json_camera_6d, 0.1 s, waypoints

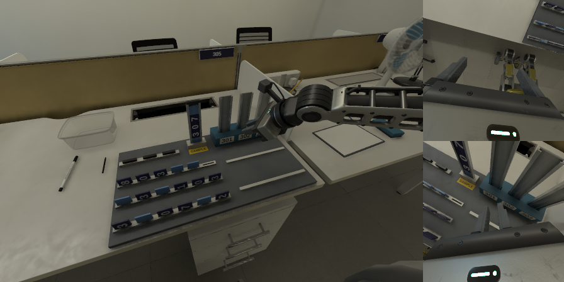R 116 -40 531, -45 17 88, 54 -73 42, 18. L -379 86 139, 0 74 67, 95 -21 23, 110. Base. Head -18 42. Camera 461, 0 -74 -67
{"right": {"position": [0.116, -0.040, 0.531], "rotation": [-0.711, -0.665, -0.230, 0.544, -0.727, 0.419], "gripper": 0.018}, "left": {"position": [-0.379, 0.086, 0.139], "rotation": [-0.308, -0.637, 0.706, 0.951, -0.206, 0.229], "gripper": 0.110}, "base": [0.000, 0.000, 0.000], "head": [-0.313, 0.734]}

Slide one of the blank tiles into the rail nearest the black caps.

{"right": {"position": [0.104, -0.034, 0.524], "rotation": [-0.772, -0.598, -0.218, 0.464, -0.763, 0.449], "gripper": 0.018}, "left": {"position": [-0.378, 0.086, 0.140], "rotation": [-0.308, -0.637, 0.707, 0.951, -0.206, 0.229], "gripper": 0.110}, "base": [0.000, 0.000, 0.001], "head": [-0.313, 0.734]}
